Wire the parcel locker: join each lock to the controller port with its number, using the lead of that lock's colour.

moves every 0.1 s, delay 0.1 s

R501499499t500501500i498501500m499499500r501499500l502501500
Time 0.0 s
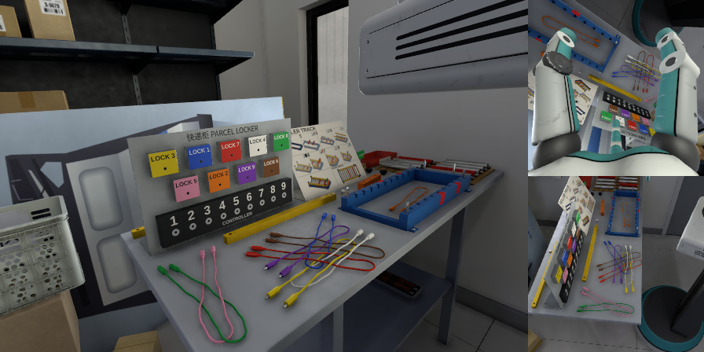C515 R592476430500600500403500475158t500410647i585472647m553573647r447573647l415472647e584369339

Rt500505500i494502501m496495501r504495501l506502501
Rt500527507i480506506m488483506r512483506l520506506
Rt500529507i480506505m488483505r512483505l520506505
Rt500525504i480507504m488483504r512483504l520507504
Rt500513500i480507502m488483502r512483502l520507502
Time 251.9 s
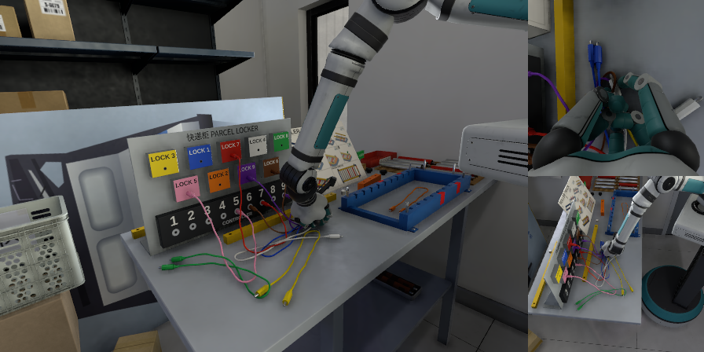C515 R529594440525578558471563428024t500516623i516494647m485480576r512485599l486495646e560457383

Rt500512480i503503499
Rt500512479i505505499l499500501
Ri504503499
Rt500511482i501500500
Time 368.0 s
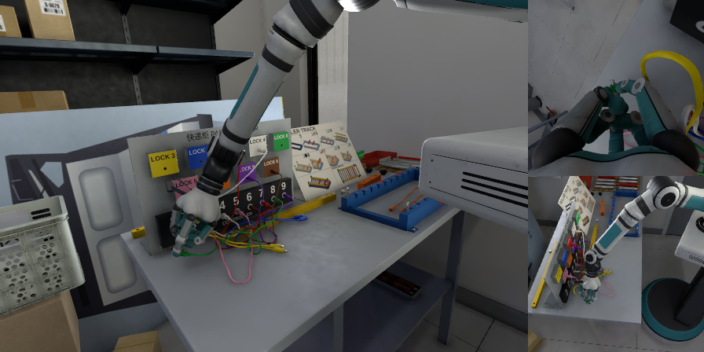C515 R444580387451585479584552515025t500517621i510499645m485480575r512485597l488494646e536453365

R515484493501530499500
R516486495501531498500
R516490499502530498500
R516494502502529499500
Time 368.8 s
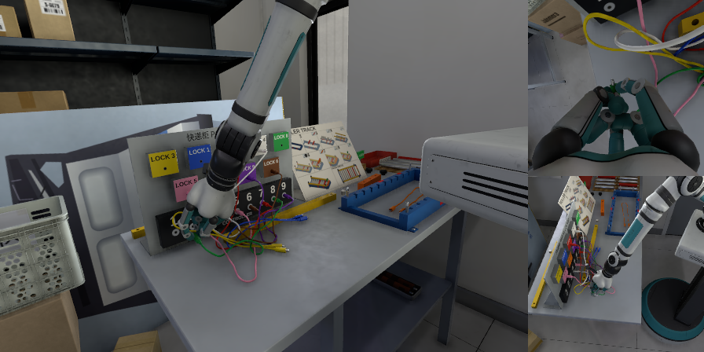C515 R454572387453586522571551451025t500517621i510499645m485480575r512485597l488494646e541436351

R507500501501510498500
R508499502501514499500
R511499505501521499500
R512501507502526498500
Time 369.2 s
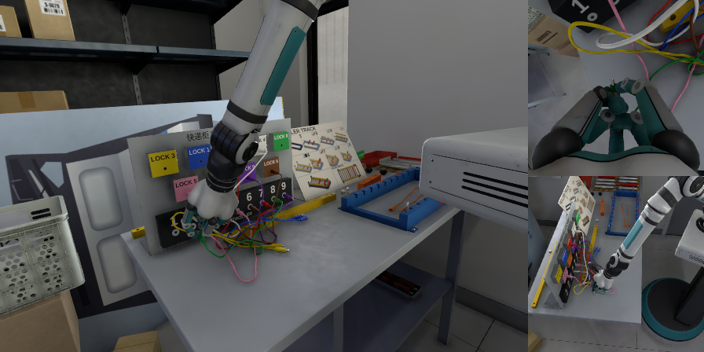C515 R457572389460586531562551440025t500517621i510499645m485480575r512485597l488494646e540436349

R511503508502529497500
R508506509502529498500
R503511510501529499500
R500513511501529499500
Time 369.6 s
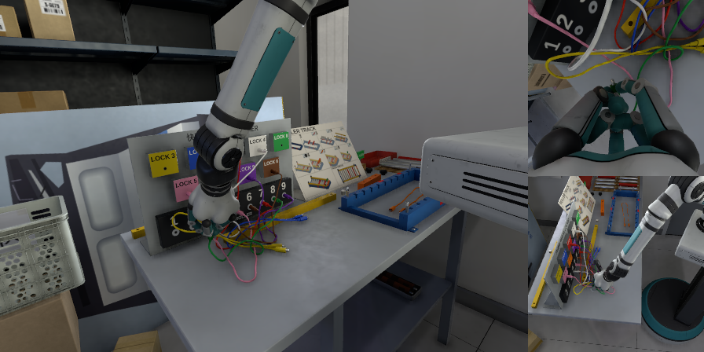C515 R462574393479586546534551421025t500516622i510500645m485480575r512485597l488494646e536440346

R498514511500528499500
R497514512499527500500
R497515512499525501500
R497515512498523501500
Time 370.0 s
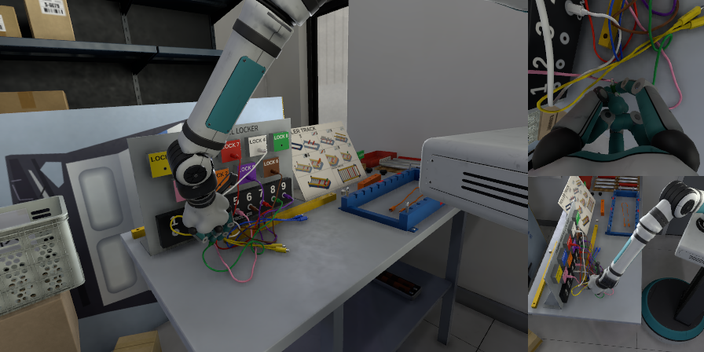C515 R461580399502587550497550413025t500517621i510500645m485480575r512485597l488494646e529453347

R497514512498521501500
R497514512498516501500
R497515511499508501500
R498515510500503501500
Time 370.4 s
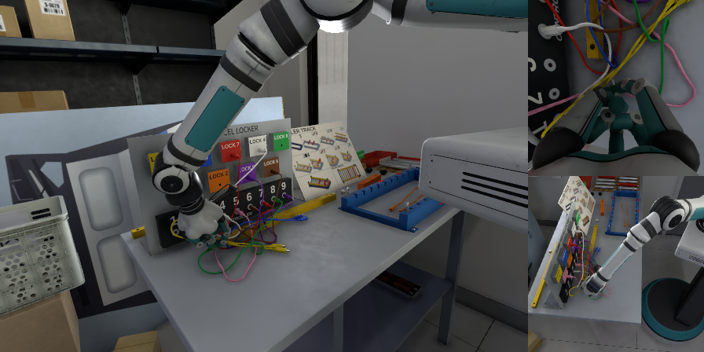C515 R459588404516588544470547417024t500516622i510500645m485480575r512485597l488494646e525467351

R498514509
R499511507
R500505503
hold
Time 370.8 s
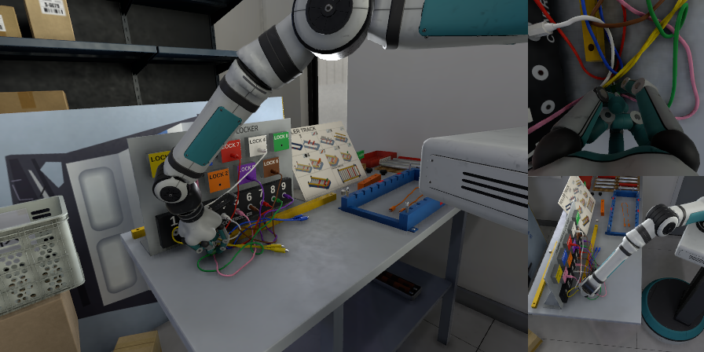C515 R458594408517588544467547418025t500517621i510499645m485480575r512485597l489494646e524475354

R502502500t500511482
Rt500511481
Rt500507492i505498500l495498500
Rt500512479i508497500l492497500
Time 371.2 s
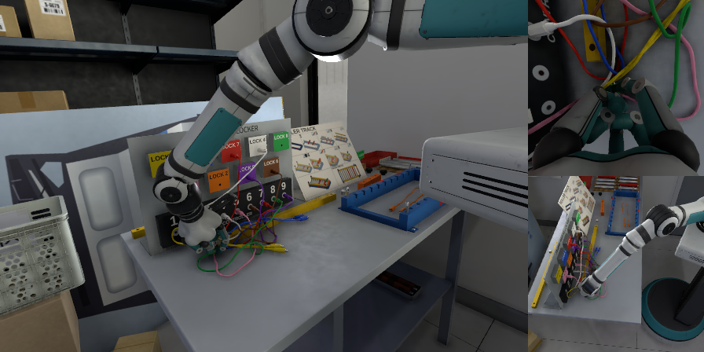C515 R458594408516588544467547418024t500516622i510499645m485480575r512485597l489494646e524475354

Rt500511483i508497500
Rt500511483i508498500m502502516l491499501
Rt500511483i504499500l498501501
Ri500500499l502502501
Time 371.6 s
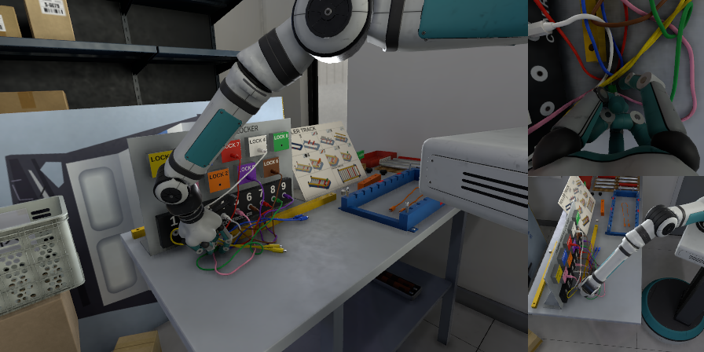C515 R458594408516588544467547418025t500517622i518496645m485480575r512485597l483490645e524476354

Rt500511482
Rt500512480i498501500
Rt500512479
Rt500512479
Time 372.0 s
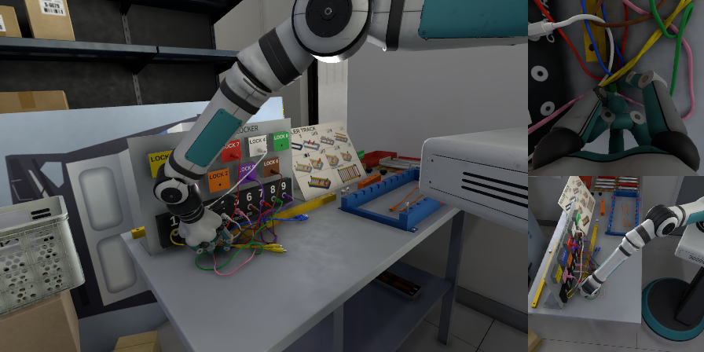C515 R458594408516588544467547418024t500516623i519496644m485479575r512485597l484490646e524475354

Rt500511483
hold
hold
Rt500511482
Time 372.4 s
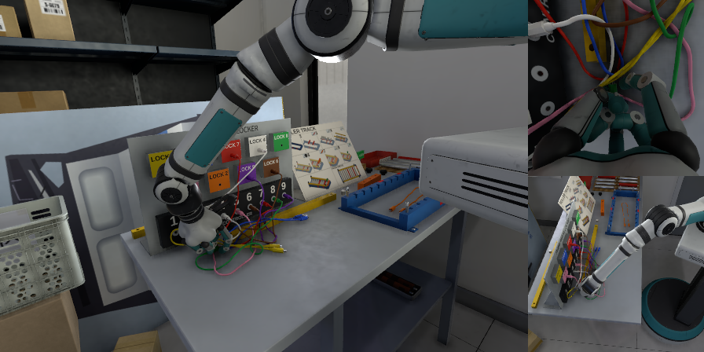C515 R458594408516588544467547418025t500516622i518497644m485479575r512485597l484490646e524475354

R501495498t500511481
R501485495t500512480
R500478493501499500500t500512480
R499480491504498498500t500511483i499499501l501501500
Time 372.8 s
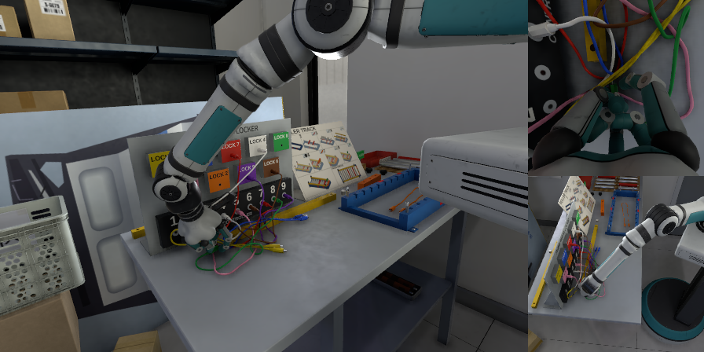C515 R458592408516588544467547418025t500516621i518497644m485479575r512485597l484492646e524473354

R498487490508497496500i498499501l500502500
R498492488513495494500i498499502l500502501
R498494487516494494500t500511482i498499501l500502501
R498495486517493494500t500511481
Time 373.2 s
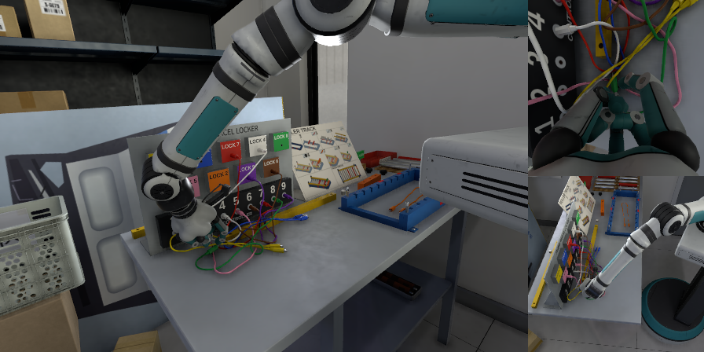C515 R457585404518581555474558423025t500516622i517496646m485479575r512485597l484493646e523470348

R499496486515493496500t500512479
R499496486510495498500
R499496488505498499500t500511483
hold
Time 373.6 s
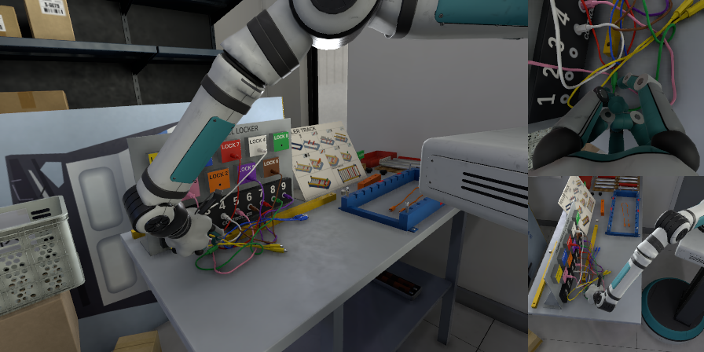C515 R456583398516567572484574435025t500517621i516495646m485479575r512485597l485495647e520473340

hold
R501499500t500511482
Rt500511481
R503495497t500512480
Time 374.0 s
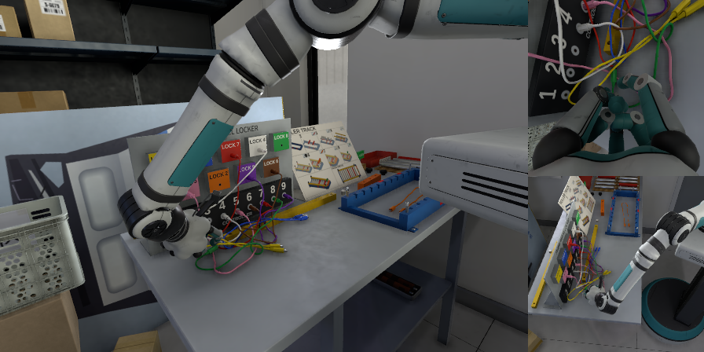C515 R455583397516566573485575436025t500516623i516495646m485479575r512485597l485495647e520473339

R509485490t500512480
R515473484499502501500t500511483
R521463479495508505500
R525460480491514509500
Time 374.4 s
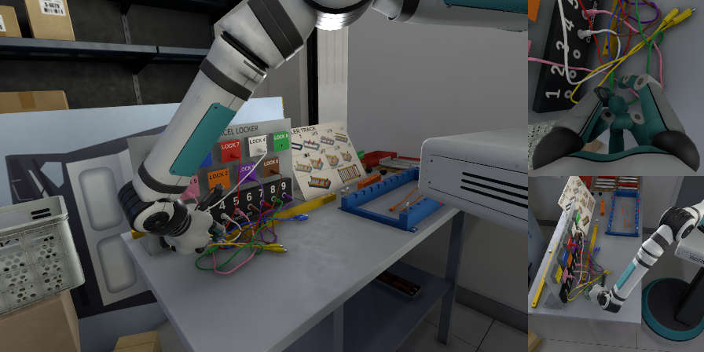C515 R459577393516566573484575436025t500517621i516495646m485479575r512485597l485495647e522465337

R527461485489519512500t500511482
R527468493488523512500t500511481
R526479505489525512500t500512480
R525489515490526511500t500512480
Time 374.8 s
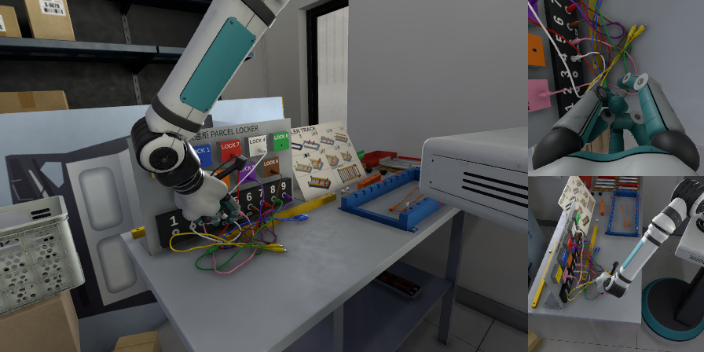C515 R470562387522580556455560433025t500516622i516495646m485479575r512485597l485495647e532443338

R525494520491526510500t500511483
R524497521491526510500
R522501522492527510500
R518509522492527509500t500511482
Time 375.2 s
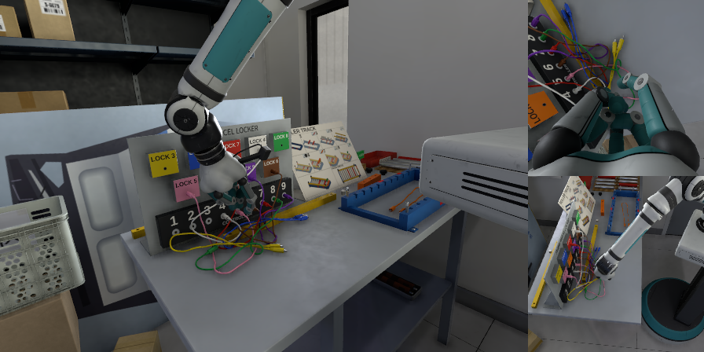C515 R482559395526591531420539453025t500516622i516495646m485479575r512485597l485495647e540436350

R509519522492527509500t500511481
R501527521492526509500t500512480
R497533519493523509500t500512480
R495533515495519507500t500511483
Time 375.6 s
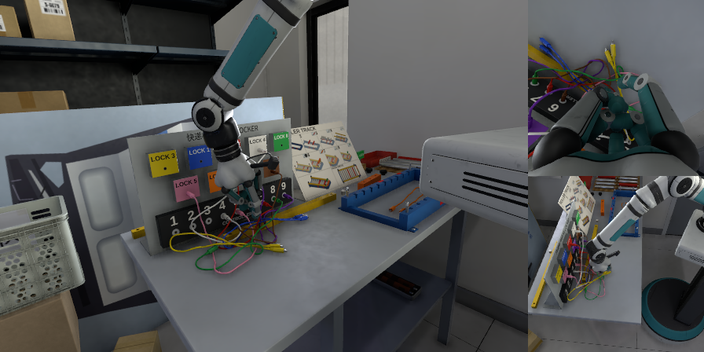C515 R484568404523597512405525482025t500516621i516495646m485479575r512485597l485495647e540442360

R497528509496512504500
R499520504498506503500
R501509501t500511482
Rt500511481
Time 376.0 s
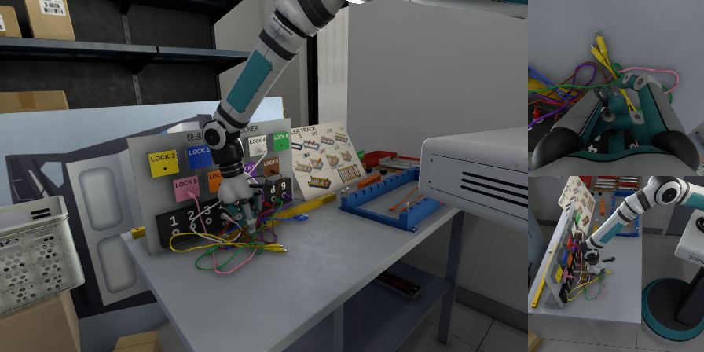C515 R482581408517598501402517501025t500516623i516495646m485479575r512485597l485495647e538453367

R501498499t500512480
Rt500512480
R505501499t500511483
R514507499
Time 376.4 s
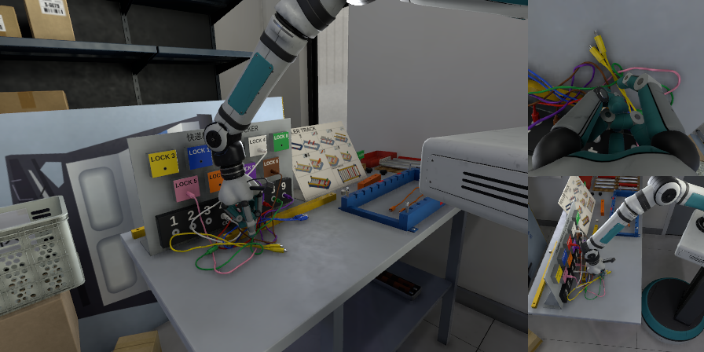C515 R482581408517599501401517501025t500517621i516495646m485479575r512485597l485495647e538452367

R521513499
R522519498t500511482
R518522498t500511481
R511520499t500512480
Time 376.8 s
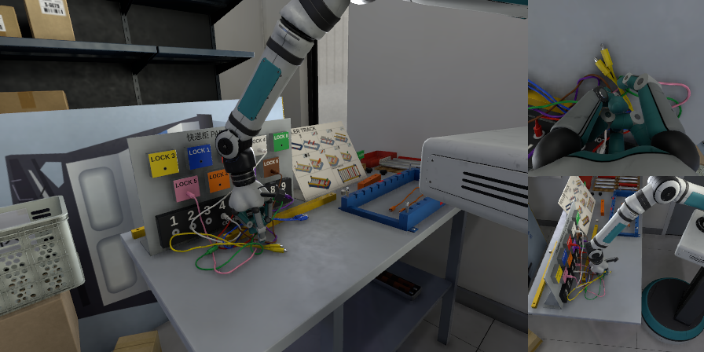C515 R490588408517599501401517501025t500516623i516495646m485479575r512485597l485495647e539453369

R505513500t500512480
R502506499t500511483
R502501499
hold
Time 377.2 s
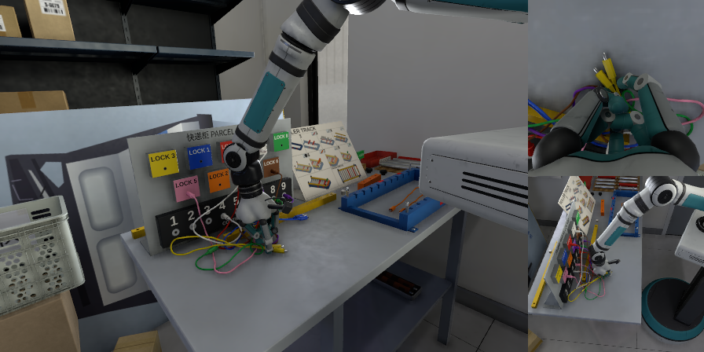C515 R492594408517599501401517501025t500517621i516495646m485479575r512485597l485495647e538455370

Rt500511482
Rt500511481
Rt500512480i487504495l514504494
R501499499t500512480
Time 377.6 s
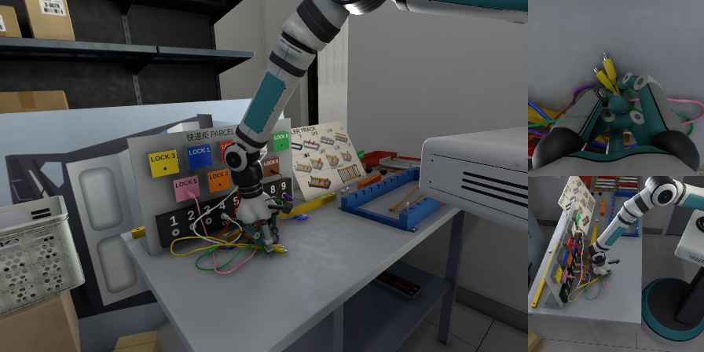C515 R492594408517599501401517501025t500516622i516495646m485479575r512485597l485495647e538455370

Rt500511483i487504494l514504493
Ri485503492l515504491
Ri485503491l516504489
hold
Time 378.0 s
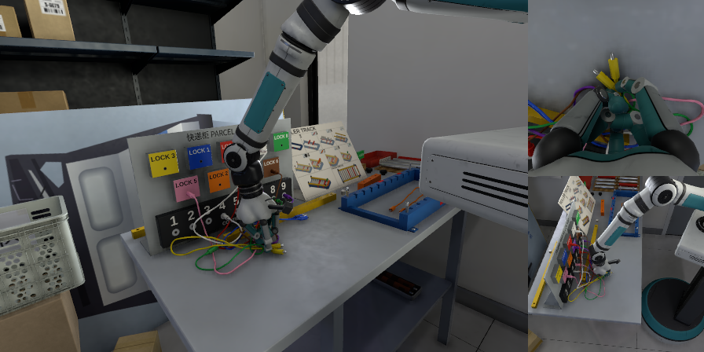C515 R492594408517599501401517501025t500517622i510499645m485479575r512485597l492498644e538455370

Rt500511481
Rt500512480i485501491l514502491
hold
Rt500511483
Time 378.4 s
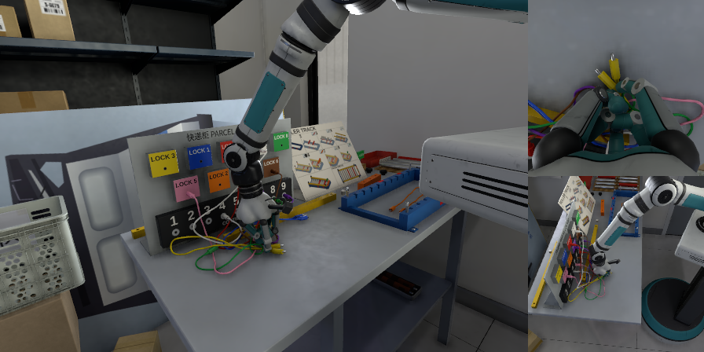C515 R492594408517599501401517501025t500517621i510499645m485479575r512485597l493499644e538455370

hold
hold
R509500499
R517501498
R524501498500500499500
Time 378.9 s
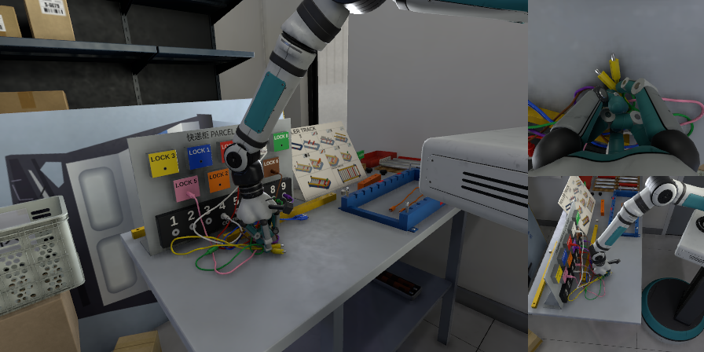C515 R493594408517599501401517501025t500516623i510500645m485479575r512485597l493499644e538455370

R527500498499500498500
R528500498
R529500497500500499500
R529500497501499499500
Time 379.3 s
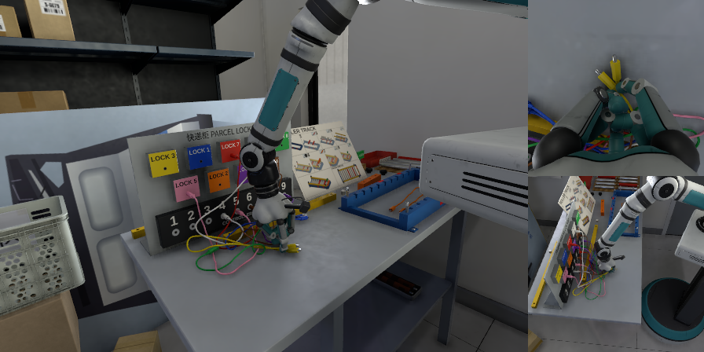C515 R504594408519598500402519501025t500516622i510500645m485479575r512485597l493500644e542450372

R529500498
R528500498501499500500t500511481
R528500498501498500500t500512479
R529500498t500512480
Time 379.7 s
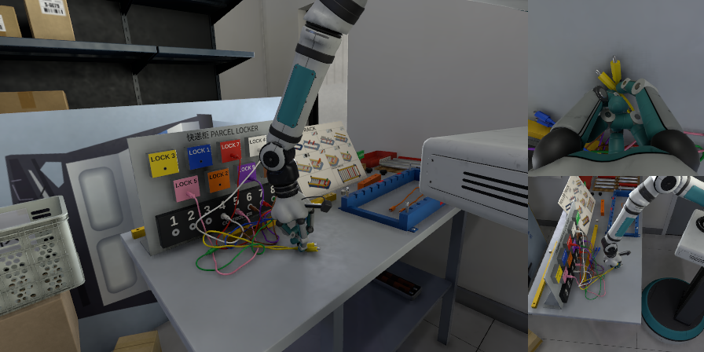C515 R516594408519598502402519499025t500516622i510501645m485479575r512485597l493500643e546446373

R529500497500499500500t500511483
R529500497500499501500
R528500498
R529499499
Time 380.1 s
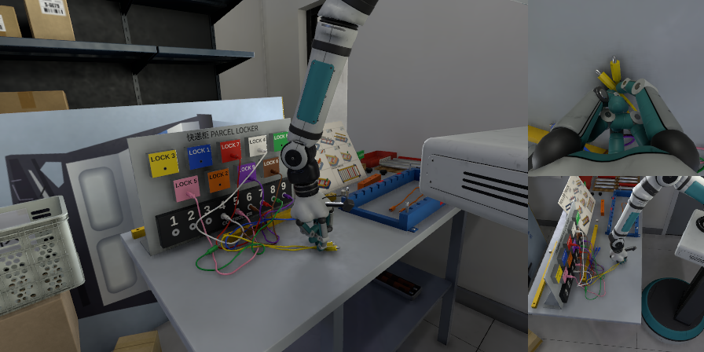C515 R528594407518598502402518497025t500516622i510501645m485479575r512485597l493500643e551441375

R528499498500501500500
R528500498500502501500
R528500499500502501500
R526500499500502500500
